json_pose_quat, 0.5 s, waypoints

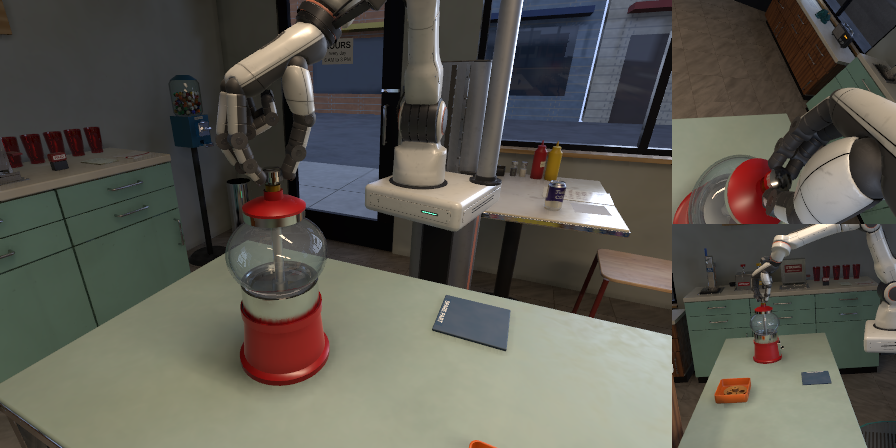R 689 101 329, 1 1 -100, 86 -51 0, 21, tips 22 46 176, 33 88 178, 8 88 177, -15 61 79, -31 59 72. Base. Camera 1019 505 450, -70 -61 -38, -65 76 -1
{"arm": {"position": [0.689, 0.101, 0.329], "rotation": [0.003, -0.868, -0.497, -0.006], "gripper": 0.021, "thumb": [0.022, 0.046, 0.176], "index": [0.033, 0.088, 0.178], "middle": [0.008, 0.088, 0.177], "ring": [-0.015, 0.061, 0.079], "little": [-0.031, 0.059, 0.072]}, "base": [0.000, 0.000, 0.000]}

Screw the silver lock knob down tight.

{"arm": {"position": [0.690, 0.100, 0.329], "rotation": [-0.002, -0.995, -0.102, 0.000], "gripper": 0.006, "thumb": [0.023, 0.072, 0.167], "index": [0.032, 0.075, 0.173], "middle": [0.008, 0.075, 0.172], "little": [-0.030, 0.059, 0.073]}}
